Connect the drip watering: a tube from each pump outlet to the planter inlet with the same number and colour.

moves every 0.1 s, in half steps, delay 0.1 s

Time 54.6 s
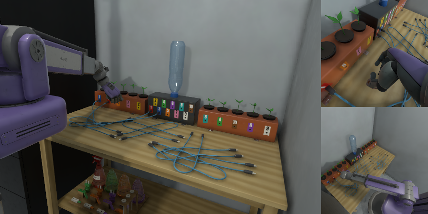C517 R439589549484589543594527478009t518528604i518567605m506536586r492531578l482532571e418533503

R590506428498484494500
R591508431500482494500
R594512434499482492500
R595514436499480492500
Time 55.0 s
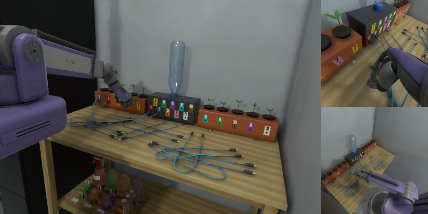C517 R457591535482590541597524490009t517528604i518567605m506536586r492531579l482532571e433535489

R596518440498480494500
R597520444500478494500
R598524448499478492500
R593526452499478492500
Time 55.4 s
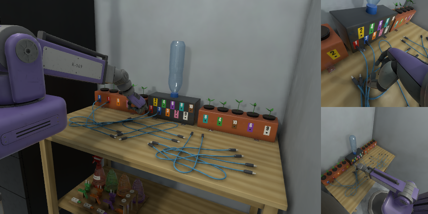C517 R476595523480591537598519505009t517528604i518567605m506536586r492531579l482532571e450539477

R573528465500482494500
R545522478501488496500
R521512489
R507504496
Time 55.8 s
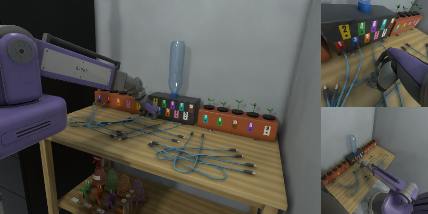C517 R489600517479591535597516516009t517528604i518567605m506536586r492531579l482532571e459543472

hold
hold
hold
hold
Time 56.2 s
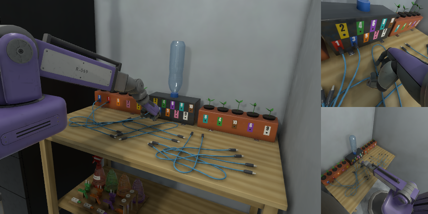C517 R489600517480591535598516516009t517528604i518567605m506536586r492531579l482532571e459543472

hold
R500500500
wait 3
B498503500
B492511500
B483523500
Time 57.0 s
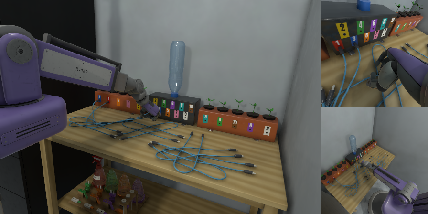C517 R488601517479591535597516516009t517528604i518567605m506536586r492531579l482532571e457544472

B475534500
B470541500
B468543501
B467543501
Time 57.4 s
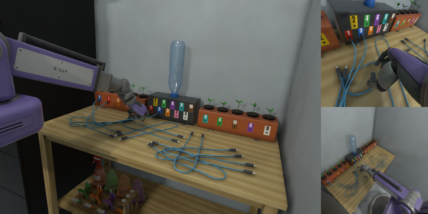C517 R468600512480591535598516516009t517528604i518567605m506536586r492531579l482532571e438544467

B471538500
B478530500
B486519500
hold
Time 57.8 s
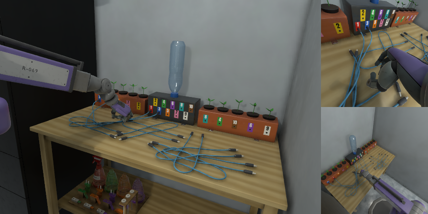C517 R451600508480591535598515516009t517528604i518567605m506536586r492531579l482532571e422544463

R504502499
hold
hold
hold
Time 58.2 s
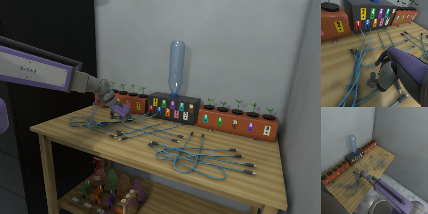C517 R452601508480591535598516516009t517528604i518567605m506536586r492531579l482532571e422544462

hold
hold
R508490491501508497500
R516482484503518497500
R525474475504528494500
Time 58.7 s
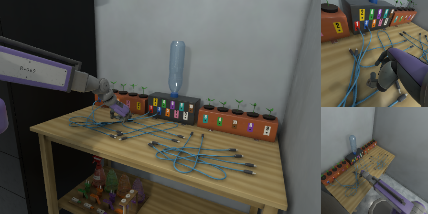C517 R453599506483591537598514511009t517528604i518567605m506536586r492531579l482532571e421543462

R532474470504536492500
R535482467505540490500
R536492469504540488500
R535506467503540489500
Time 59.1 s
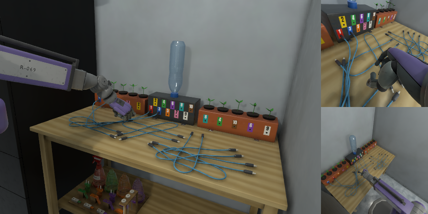C517 R460595500498591542599509486009t517528604i518567605m506536586r492531579l482532571e420541460

R534518470501538489500
R528528476501530491500
R518528485500520494500
R508518491
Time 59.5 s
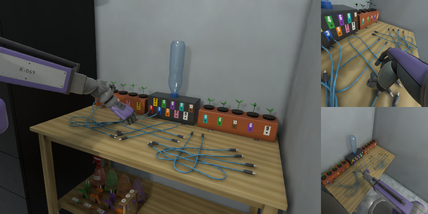C517 R466600496512590542594503466009t517528604i518567605m506536586r492531579l482532571e420547461

R501506497499504498500
R499500498
hold
hold
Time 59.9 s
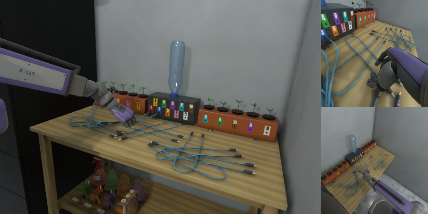C517 R467601495514590542593502464009t517528604i518567605m506536586r492531579l482532571e420548462

B501497500
B503490500
B506478500
B510467500
B513456500
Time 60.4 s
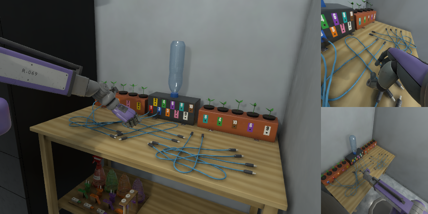C517 R472601495514590542593502464009t517528604i518567605m506536586r492531579l482532571e428548461

B515448500
B517441500
B519437499
B520435499
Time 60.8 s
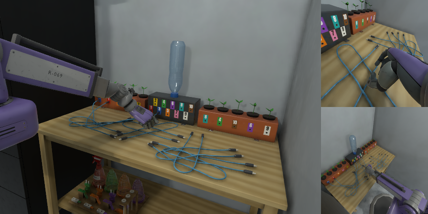C517 R496601492514590542593502464009t517528604i518567605m506536586r492531579l482532571e453548458

B519436500
B518438500
B517443499
B515449499
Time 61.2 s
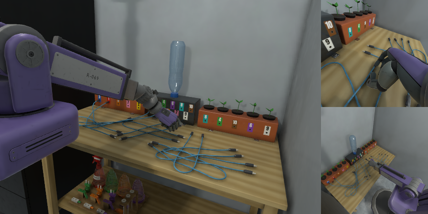C517 R524601490514590542593503464009t517528604i518567605m506536586r492531579l482532571e480548456

B512458500
B509468500
B506480500
hold
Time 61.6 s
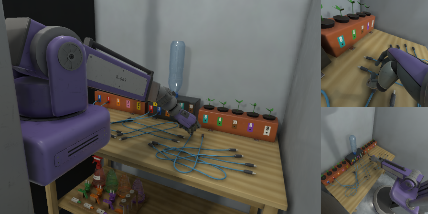C517 R541601488514590542593503464009t517528604i518567605m506536586r492531579l482532571e495548454

hold
hold
R502510512500498500500 B500499500
R506524525
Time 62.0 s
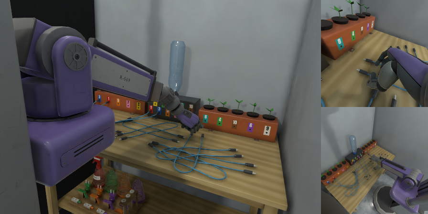C517 R542601488514590542593502464009t517528604i518567605m506536586r492531579l482532571e495548455

R507542533500496500500
R505550532500496500500
R503544522
R503530509
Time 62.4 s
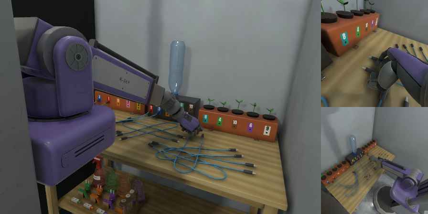C517 R543609494513590542594502466009t517528604i518567605m506536586r492531579l482532571e497556461

R500516500
R499506498
hold
Ri499501502
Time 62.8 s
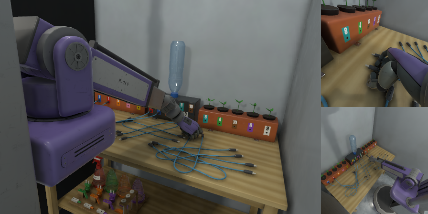C517 R544612495513590542594502466008t518528604i518566604m506536586r492531579l482532571e498557461

Ri499502502
Rt500503500i500498501
Rt500505501i500497501
hold
R500504500t500504500i500496500
Ri500496500
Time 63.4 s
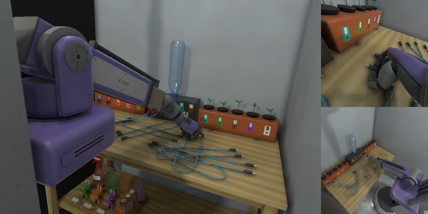C517 R543612495513590542594502466003t518532604i519563604m506536586r492531579l482532571e497557461

Ri500496500
Rt499502500i500496500
Rt499499501i500500501
Rt500509496i501492496m500499498r500499497l501500498
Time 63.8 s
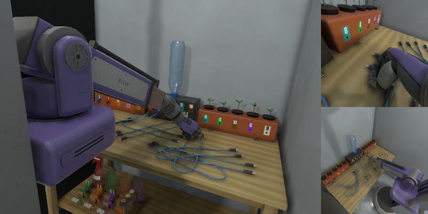C517 R543612495513590542594502466000t518534603i519559603m506536586r492531579l482532571e497558461

Rt502518489i504484488m500498496r500499496l501499496
Rt503525484i506479482m500498496r500499496l502499496
Ri505480483m500498496r500499496l502499496
R500486500t502525482i505479483m500498496r500499496l502500496
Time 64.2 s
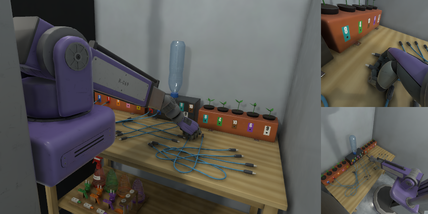C517 R543612495513590542594503466000t519536603i519556602m506534583r492530575l483531567e497558461

R498460501i505480484m500499496r500499496l501499496
R488432508502502506500t503524481i505481486m500499496r500499496l501499496
R473414520503504516500t503520485i504484489m500499496r500499496l500499496
R459426535506506525500t502516488i503487492m500499496r500499496l501500496
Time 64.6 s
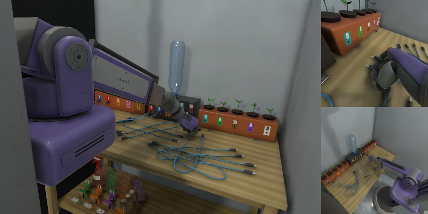C517 R542603496511590542594505465000t518537605i519556602m506533578r492529571l484530562e496547462

R448454547510506535500m500499496r500499496
R450494559512508536500t502519485i503484489m501499496r500499496l500500498
R463528572511506532500t503521483i504482487m500500496r500500496l500501499
R481542570508504523500t504523481i505480485l500501499
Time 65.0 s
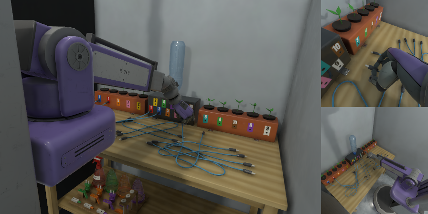C517 R532597506494587548588527461000t517537605i520557603m507531573r492528567l484530558e497541471

R500536555504502513500t504525478i505479483m500501498r500500497
R506522532m500501498r500500497
R506508513t504524479i505480484
Rt503520483i504484488m500500498r500500497l500500499
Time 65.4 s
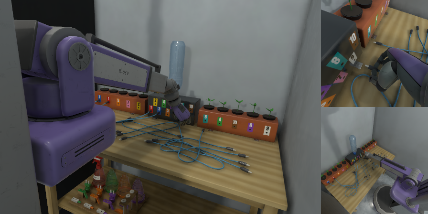C517 R531603516487585550585535461000t518537605i519556603m507532570r492528565l483531556e500545478

Rt503516487i503487492m500499498r500500497l500500498
Rt502512490i502490495m500499499l500500499
Rl500500501
Rm500501501r499501500
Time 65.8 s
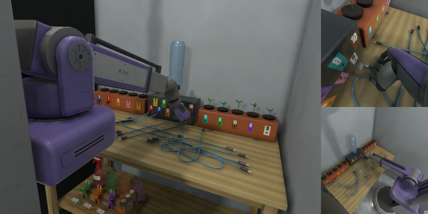C517 R531603516487585550585536461000t518537605i519557604m507532568r492528562l483531554e500545478

hold
R507498508502502499500
R515498525506502498500
R519498532508502497500
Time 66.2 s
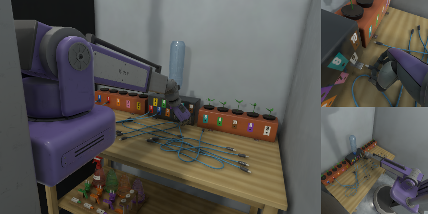C517 R532603518488585551585536461000t518537604i519558604m507532569r492529563l483531555e501545479

R516498528
R511498521
R508498516
R506498511
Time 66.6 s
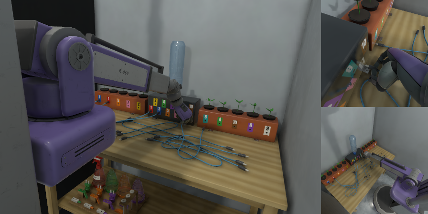C517 R535603523489584554585536461000t518537604i519558604m507532570r492529563l483531555e503546484

R505498509
R504498507
Rt502514489i503488492l501500502
Rt503516487i503485490
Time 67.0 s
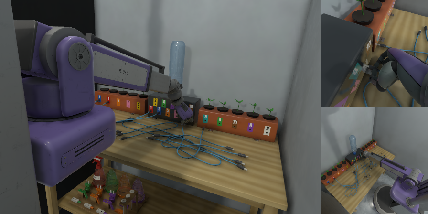C517 R536603525489584554585536461000t517537604i519558604m507532570r492529563l483531555e504546485

Rt503519485i504483488
Rt504521483i505481486
Rt504524480i505479483
Rt505525478i506478482
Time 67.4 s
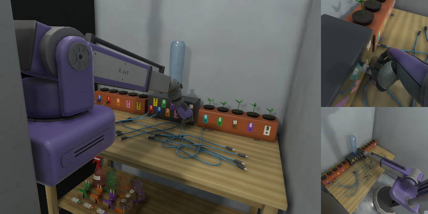C517 R535603525489584554585536461000t517537604i519557603m507532570r492529564l483531556e504546485

Ri505479483
hold
R503500503
R504500505
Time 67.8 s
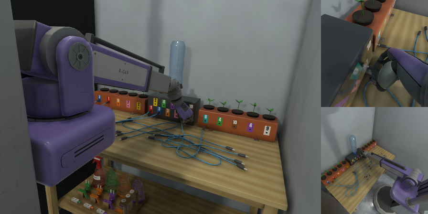C517 R535603525489584554585536462000t518537605i519557603m507532570r492529564l483531556e504546485

R504500507
R504498507
R505498509
R507498515
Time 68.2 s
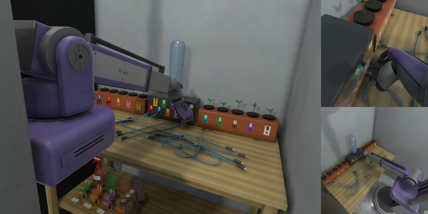C517 R536603526489584554585536461000t518537605i519557603m507533570r492529564l483531556e504546486

R507498521
R508498525
R509500527t504524479i505478480
R508500525
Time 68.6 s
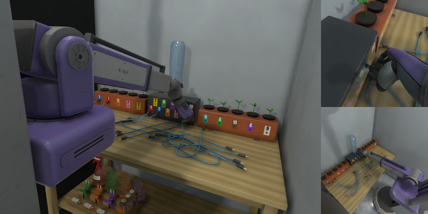C517 R537603527489584554585536461000t516538604i519557603m507533570r492529564l483531556e505546488

R508500525
hold
hold
hold
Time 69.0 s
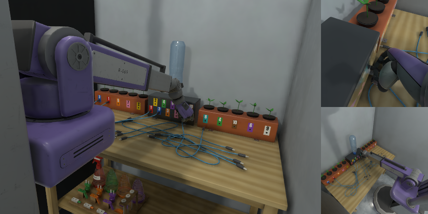C517 R537602528490584554585536461000t513539604i519558603m507533570r492529564l483531556e505546489

R501502510t505513492i503487491r500500499l500500501
R498502501t501500500i500499500r500500501l501500500
R497502499t500499500i500501500r500500499l501500500
R497502499t500499500r500500499l501500500
R497502499t500499499i500501500r500500499l499500500
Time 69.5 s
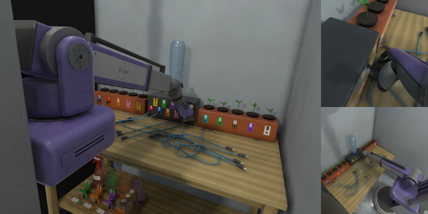C517 R537602528489583554585536461000t513537604i519560603m507533570r492529564l483531556e505546488

R496498495t500498500i500501501l500500501
R492482484t499494501i499504501m500500501r500500501
R493464467499498496500t502491500i499508502m500501508r500501507l501500505
R510452444494496489500t503493500i498508501m500502509r500501505l500500509
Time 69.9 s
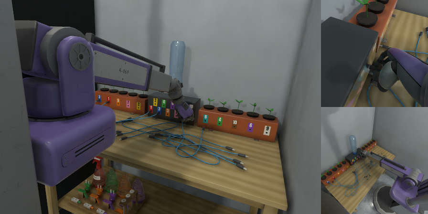C517 R536600526489584554585536461000t513534604i518562604m507533570r492529565l483531557e503543485

R537456428492492482500t504497500i499504501m500502509l500501510
R564472426490490476500i499500500m499503508r499501507l499501506
R581492428488488470500t502500500i500498500m499502507r499501507
R590512436487486468500m499501506r499501506l500501502
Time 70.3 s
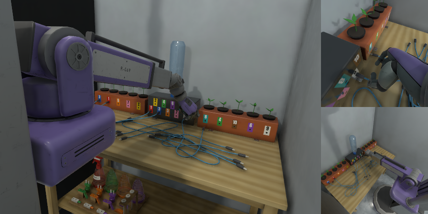C517 R544594513497588548591522465008t517529604i517568605m507535582r492530573l482532566e507540473

R587524445489488468500m500501504l501501505
R563534468492492477500
R533536491l500500503
R511524502
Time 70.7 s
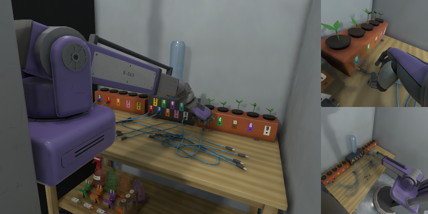C517 R559599504510590543596504471008t517528604i518567605m506536586r491531578l482532570e513548468

R503510501499500498500
hold
hold
hold
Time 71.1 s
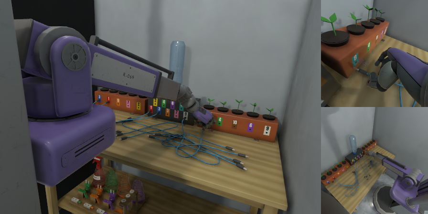C517 R560601504510590542596502471008t517528604i518567605m506536586r491531578l482532570e513549468

R503508514
R506522530502500499500
R508540537
R508550535
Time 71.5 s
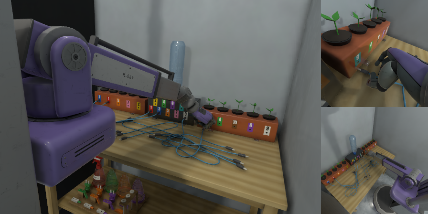C517 R561604508511590543596502471008t517528604i518567605m506536586r491531578l482532570e514553473

R506544523
R502532512
R501514502
Ri500501501
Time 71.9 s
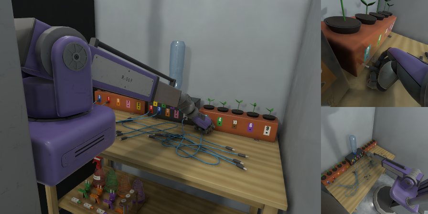C517 R562612512511590543596502471008t517528604i518566604m506536586r491531578l482532570e515559476

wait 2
Rt500503500i500498501
Rt500505500i500497501
hold
Ri500497500
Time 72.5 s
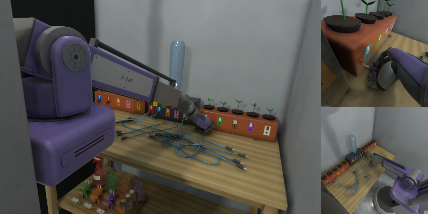C517 R562612512511590543596502471003t518532604i519563604m506536587r491531578l482532570e515559476

Rt499502500i500496500
Rt499502500
Rt499502501i500497501
Rt499502501i500501501
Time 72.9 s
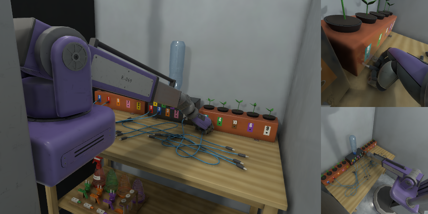C517 R562612512511590543596502471000t518534603i519559603m506536587r491531578l482532570e515559477

Rt500508496i501492496m500499498r500500498l501500499
R500504500t502518489i504483488m500498496r500499496l501499497
Rt503524483i506478481m500498496l502499496
Ri505479483m500498496r500499496l502499496
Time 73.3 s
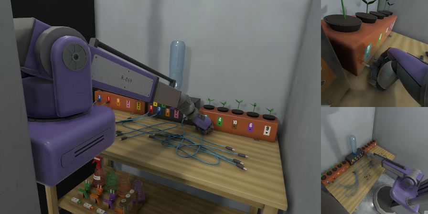C517 R562612512511590543596502471000t519536603i519557602m506535583r491530576l482531567e515559476

R503488495t502525483i505479484m500498496r500499496l502500496
R506464487i505480485m500499496r500499496l501499496
R520442472i504481486m500499496r500499496l501499496
R539430453499504498500t503520485i504484489m500499496r500499496l501499496
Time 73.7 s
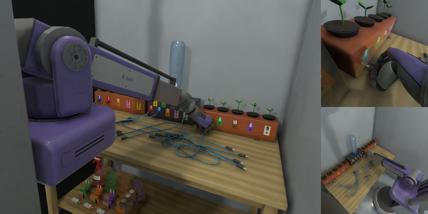C517 R563606510511590543596502471000t518537605i519556602m507533579r491529572l484530562e516554474

R560436440t502516488i503488492m500499496r500499496l501500496
R575450434500506500500t502512491i502491495m500499496r500499496
R584466436498506501500t501512491m500499496r500499496
R588478434498506501500m500499496r500500496l500501499
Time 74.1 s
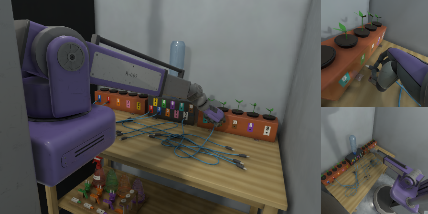C517 R577596498512590542595502468000t518537605i523557603m507532574r492528568l484530558e527545465

R589484434498506501500i498490493m500500497r500500496
R589490434500506500500m500501498
R589496434498506501500
R589502434498506501500t504513490i496491495m500501499r500500497
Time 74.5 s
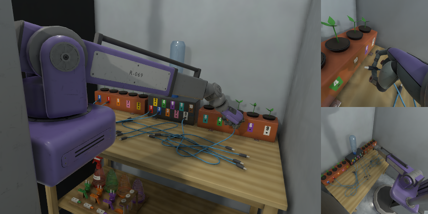C517 R595594485513590541593503464000t516537605i526555602m507532571r492528566l484531556e543543456

R592504435497506499500
R591508438497506499500
R592516448498506501500t503514489r500501498l500500501
R594526466500506500500t501513490
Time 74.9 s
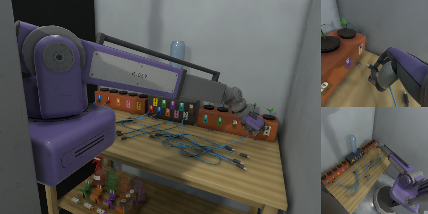C517 R614596473514591539592503461000t520537604i519557603m507533570r492528565l484531556e560545448

R580530488499506498500t501512490i502490494
R554528509t501515489i503488493
R527518516t501517486i503486490
Rt500514490i502489494m500500499r500500498l501500500
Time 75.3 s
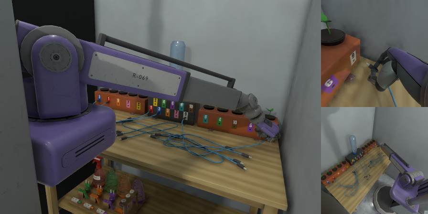C517 R626602473515591538591503458000t520537604i519557603m507533570r492529564l483531556e571551449

Rt500512491i502490495
hold
R498498501i500489493l500500501
hold
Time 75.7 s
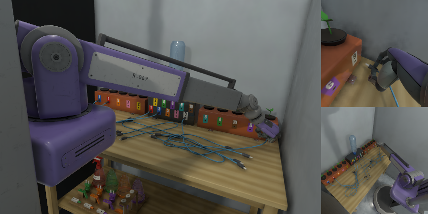C517 R626602473515591538591502458000t520537604i520558604m507533570r492529564l483531556e571551450

hold
Ri502490494
R498496501
hold
